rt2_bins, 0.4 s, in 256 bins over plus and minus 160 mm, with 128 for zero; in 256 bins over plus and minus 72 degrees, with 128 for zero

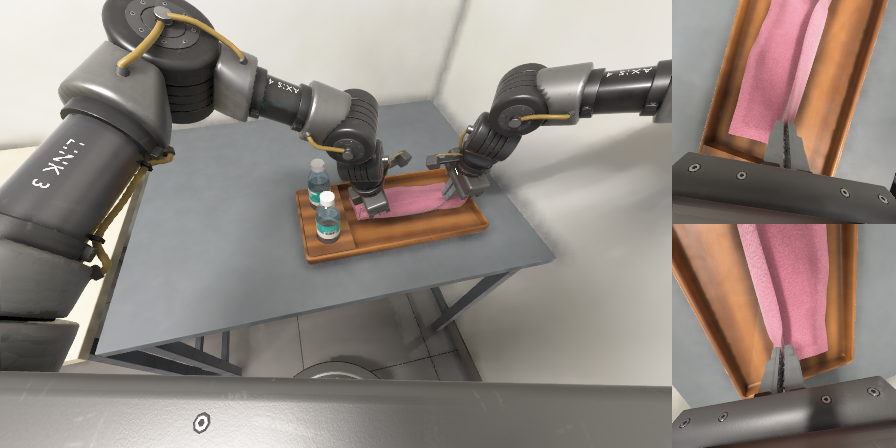R 579 -279 77, 21 0 -98, 95 23 21, 4. L 534 -90 77, 28 -26 -92, -94 -29 -20, 4. Base. Camera 123 1 571, 58 1 -81, 2 -100 0

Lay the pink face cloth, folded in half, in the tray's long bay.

0 106 123 102 128 128 128 255 107 123 102 128 128 128 255 128 128 128
